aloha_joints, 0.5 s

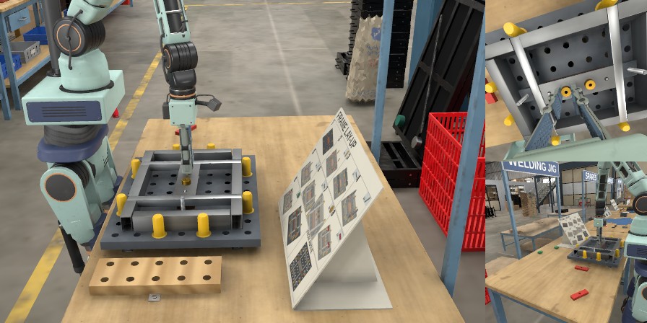R joints 17 31 -22 130 29 24 -63, 323 -216 929, 0 0 -100, 0 -100 0, 22. Torso joints 450. Base. Camera 465 -1492 1523, 0 91 -42, 100 -1 -2
[0.290, 0.541, -0.389, 2.262, 0.507, 0.420, -1.095, 0.16, 0.450, 0.000, 0.000, 0.000]

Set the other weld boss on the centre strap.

[0.304, 0.557, -0.371, 2.261, 0.520, 0.401, -1.107, 0.08, 0.450, 0.000, 0.000, 0.000]
